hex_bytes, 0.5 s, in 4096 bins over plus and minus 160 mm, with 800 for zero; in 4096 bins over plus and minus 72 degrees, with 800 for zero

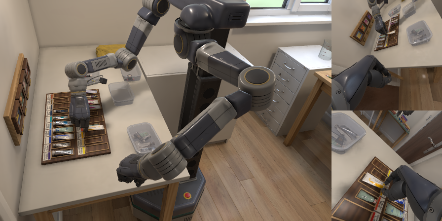R -269 747 782, -5 100 2, 30 3 -95, 2, tips 15 35 124, 16 59 125, 7 45 63, -11 43 57, -22 41 51. L -30 651 461, 0 100 0, 75 0 -67, 0, tips 14 -39 125, 18 -50 125, 7 -43 73, -10 -41 65, -21 -39 59. Base. Camera 804, 6 63 78, 100 -9 0

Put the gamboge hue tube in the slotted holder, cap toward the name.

81B8058ED7DF7BF81BFED800800800800800800800800800800800800800800800800800800800800800FEC800800800800800800800800800800800800800800800800800800
